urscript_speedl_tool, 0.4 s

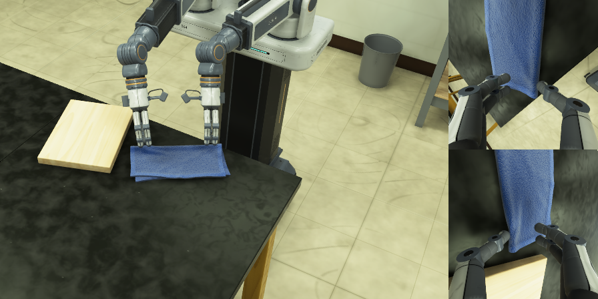R -153 1060 1257, 18 83 -53, 7 -55 -83, 41, tips 0 -31 145, 12 26 147, -12 28 147. L 32 1060 1283, 5 85 -52, -7 52 85, 43, tips 0 31 146, 12 -29 147, -12 -28 147. Camera 1106, 5 65 76, 100 -7 0

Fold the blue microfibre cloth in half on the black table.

speedl(in_tool([0.024, -0.011, -0.090, 0.13, 0.00, -0.76]), a=5) # right
rq_move(152) # right
set_thumb([0.000, 0.000, 0.000]) # right
set_index([0.000, -0.003, 0.003]) # right
set_middle([0.000, 0.000, 0.000]) # right
speedl(in_tool([0.013, -0.094, -0.026, -0.27, -0.05, -0.79]), a=5) # left
rq_move(153) # left
set_thumb([0.000, -0.003, 0.002]) # left
set_index([0.000, 0.003, 0.001]) # left
set_middle([0.000, 0.000, 0.000]) # left
